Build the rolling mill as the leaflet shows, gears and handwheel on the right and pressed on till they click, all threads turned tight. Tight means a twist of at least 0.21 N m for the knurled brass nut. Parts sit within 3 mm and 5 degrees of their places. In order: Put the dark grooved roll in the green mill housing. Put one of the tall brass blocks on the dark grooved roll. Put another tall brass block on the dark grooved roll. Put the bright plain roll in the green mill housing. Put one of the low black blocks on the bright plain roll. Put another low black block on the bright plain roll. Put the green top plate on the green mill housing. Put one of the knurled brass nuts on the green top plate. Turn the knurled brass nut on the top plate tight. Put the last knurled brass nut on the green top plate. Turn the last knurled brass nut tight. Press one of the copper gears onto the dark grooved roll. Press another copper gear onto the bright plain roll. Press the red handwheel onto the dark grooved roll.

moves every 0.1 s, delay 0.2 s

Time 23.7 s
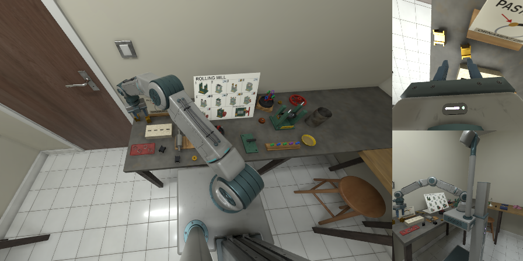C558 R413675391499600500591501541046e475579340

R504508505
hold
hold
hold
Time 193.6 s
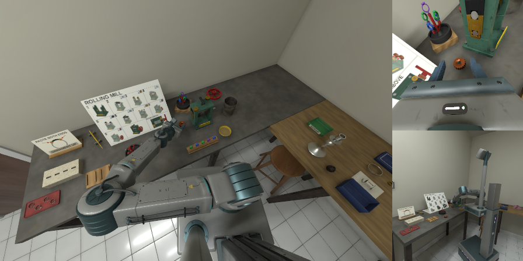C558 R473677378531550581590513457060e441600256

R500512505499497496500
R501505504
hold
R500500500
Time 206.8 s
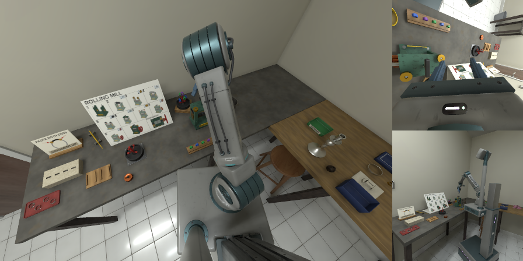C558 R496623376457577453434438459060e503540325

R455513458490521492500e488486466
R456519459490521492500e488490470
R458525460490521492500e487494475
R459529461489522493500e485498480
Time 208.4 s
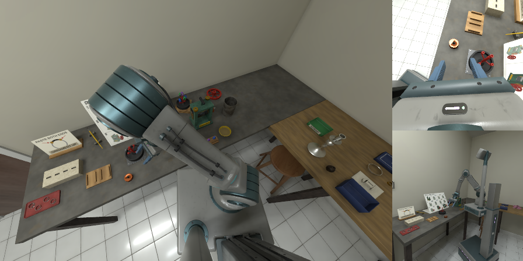C558 R426666312439572467440485579060e472544292

R471526476492512498500
R479520484495507499500
R487514491498503500500
R494508496
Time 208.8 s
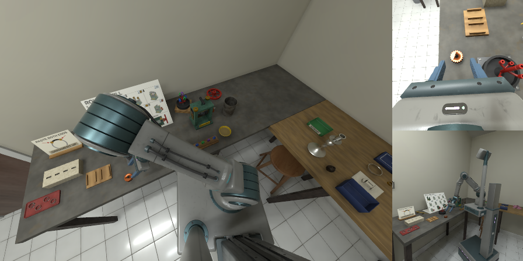C558 R413678300436571470457499590060e461553287

hold
R500500500500500500500
hold
R500500500
hold
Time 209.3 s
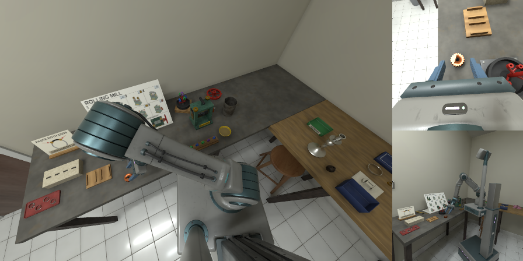C558 R410681299436571471459500591060e458557286

hold
R499503499
R496506498
R492512496
R490516494e488515494
R489518494
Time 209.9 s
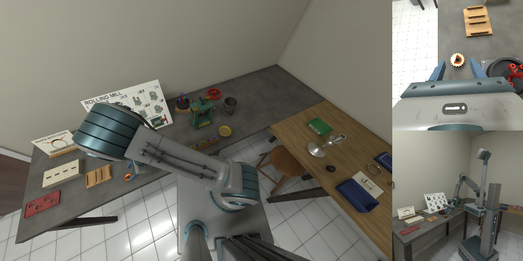C558 R409683298436571471459500591060e456559286

R490517494
R492513496
R496508497
R498503499
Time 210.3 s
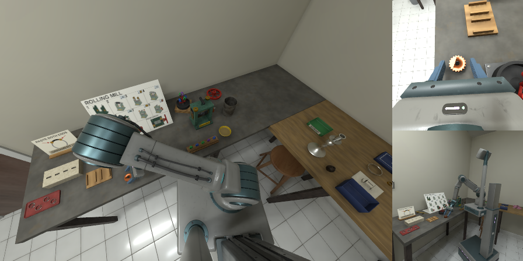C558 R405691296436571471459500591060e452566285

R500501500500501500500
hold
R500500500500500500460
R500500500500500500460
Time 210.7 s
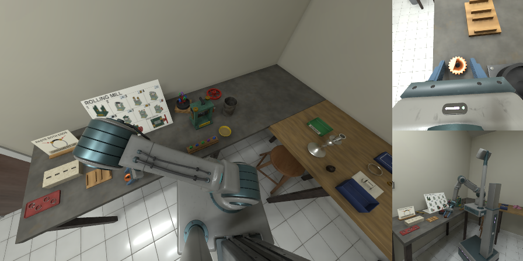C558 R404692295436571471459500591060e451567285

R500500501500500500460
R501500501500500500490
R501500500500500500490
R500500500500500500490
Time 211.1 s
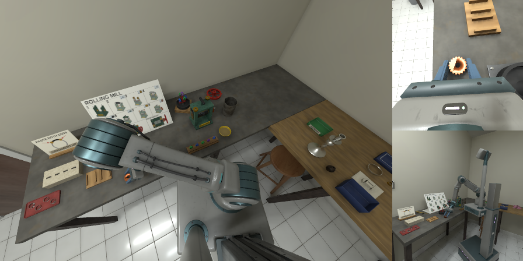C558 R404692295436571471459500591042e451567285

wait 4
R501496501
R503492502502499501500
R509486508504496502500
R516481514507492504500
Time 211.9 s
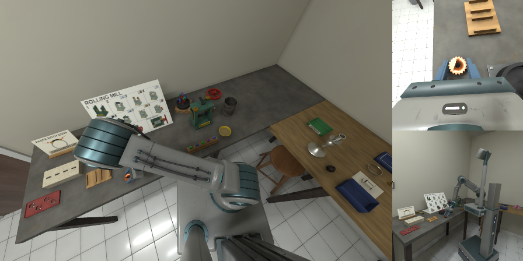C558 R404692295436571471459500591042e452566285

R527476523512487506500e513483505
R535474530516482507500e514482507
R542474536518479508500e515483513
R545475540520478509500e516485518
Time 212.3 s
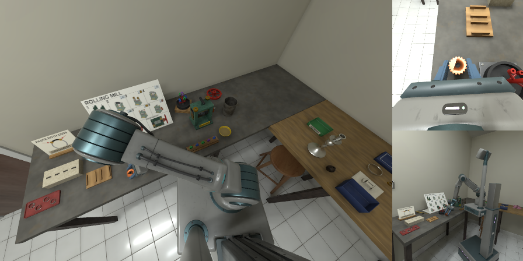C558 R413683303435571471447485583042e457558286

R547476541521477510500e516487520
R547476540521477510500e517488522
R546476540520477510500e517489523
R546475540520477510500e519490524
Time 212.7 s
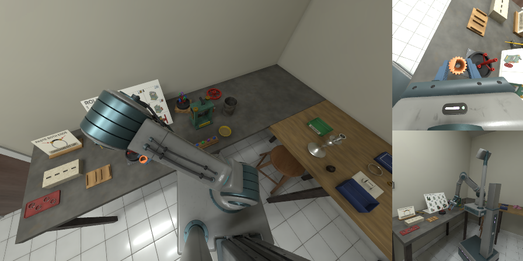C558 R431672319435571471428456554042e464552295

R547475540521476510500e520490525
R547476541521476509500e521491526
R546476542521477509500e522492526
R546476541521477510500e523494526
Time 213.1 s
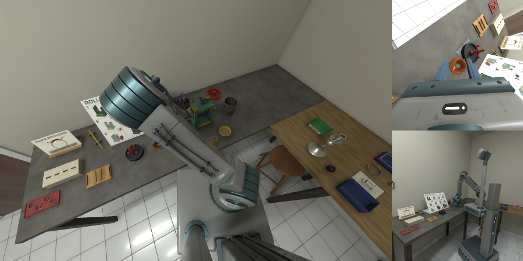C558 R448663333435570471424438518042e470549302

R547475540521477510500e524495526
R547475540521477510500e525496526
R546475540521477510500e526497526
R546476540521477510500e527499526
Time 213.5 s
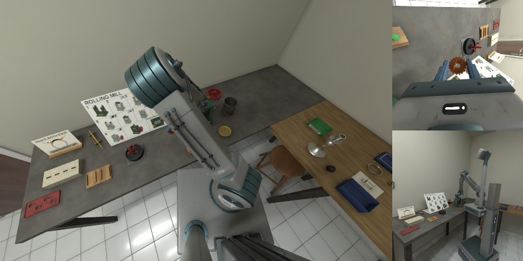C558 R468653349436571470435429473042e479546313

R546476540521477509500e528500525
R546476540521477509500e529502525
R546475540521477510500e530503526
R546476540520478510500e531506526
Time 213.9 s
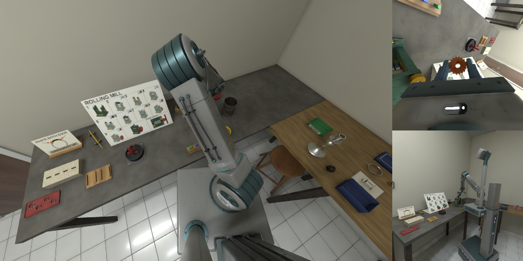C558 R487643366436571470460436434042e491545324

R546481540520478510500e532510528
R545488539521478510500e532514529
R544499538521478510500e533520532
R543510537520478510500e539522532
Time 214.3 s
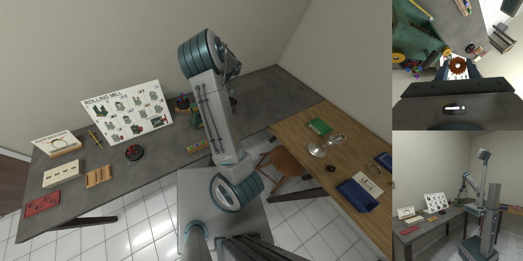C558 R509633385436571470499460408042e507549338

R539520534518480509500e543523530
R534526530516483508500e545522525
R525528523513487506500e535522519
R518525516509491504500e525519514
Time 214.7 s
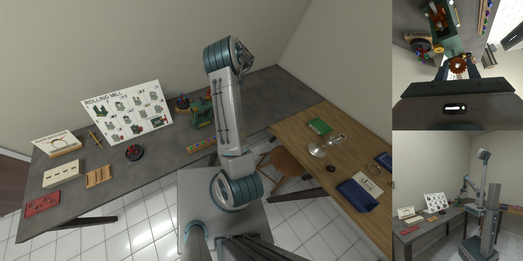C558 R526638399436570469532488406042e524559351

R509519508505495502500e516511507
R503513503e510504502
R500506501
hold
